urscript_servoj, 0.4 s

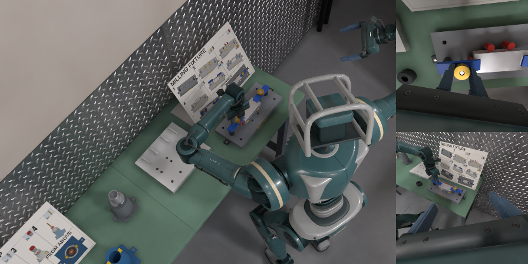R joints 4 68 58 122 -62 95 -21, 317 -352 401, 61 60 -52, 77 -60 21, 110. L joints 82 27 -86 100 -97 91 73, 441 69 96, 0 0 -100, 1 -100 0, 31. Torso joints 381. Base. Camera -376 571 1721, 46 -18 -87, -53 -84 -11
servoj([0.0702, 1.1910, 1.0129, 2.1212, -1.0800, 1.6649, -0.3623]) # right
rq_move(0) # right
servoj([1.4356, 0.4673, -1.5050, 1.7438, -1.6868, 1.5915, 1.2801]) # left
rq_move(184) # left
set_torso([0.381])
set_base([0.000, 0.000, 0.0000])

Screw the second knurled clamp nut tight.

servoj([0.0708, 1.1916, 1.0131, 2.1218, -1.0795, 1.6647, -0.3612]) # right
servoj([1.4536, 0.4717, -1.5274, 1.7448, -1.6702, 1.5761, 0.3868]) # left
rq_move(208) # left
set_base([0.000, 0.000, 0.0001])
